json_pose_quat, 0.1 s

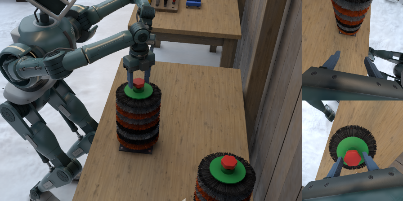R 538 -119 1061, 0 0 -100, 53 85 0, 60. L 425 122 991, 12 -55 -83, -97 -24 1, 74. Base. Camera 1071 -1224 1932, -31 72 -62, 91 42 3
{"right": {"position": [0.538, -0.119, 1.061], "rotation": [0.001, 0.277, 0.961, -0.001], "gripper": 0.060}, "left": {"position": [0.425, 0.122, 0.991], "rotation": [0.186, 0.754, -0.588, 0.228], "gripper": 0.074}, "base": [0.000, 0.000, 0.000]}

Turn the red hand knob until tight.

{"right": {"rotation": [-0.001, 0.094, 0.996, 0.001], "gripper": 0.020}}
